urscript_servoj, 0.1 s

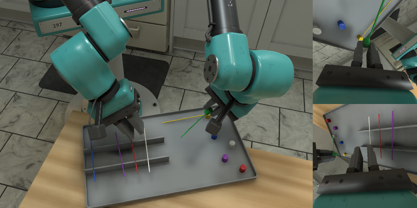R joints -13 50 87 4 22 18, 751 -63 102, 35 42 -84, -12 -87 -48, 14. L joints -9 67 49 -4 90 131, 740 138 82, -43 -17 -89, -78 -42 46, 13. Camera 1149 -158 659, -61 22 -76, 34 94 0
servoj([-0.2271, 0.8745, 1.5116, 0.0642, 0.3800, 0.3168]) # right
rq_move(217) # right
servoj([-0.1500, 1.1670, 0.8615, -0.0752, 1.5756, 2.2933]) # left
rq_move(220) # left

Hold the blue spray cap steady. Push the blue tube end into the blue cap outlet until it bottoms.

servoj([-0.2245, 0.8600, 1.5731, -0.1658, 0.3741, 0.4988]) # right
servoj([-0.1677, 1.1387, 0.9539, -0.1999, 1.4799, 2.2306]) # left
rq_move(255) # left
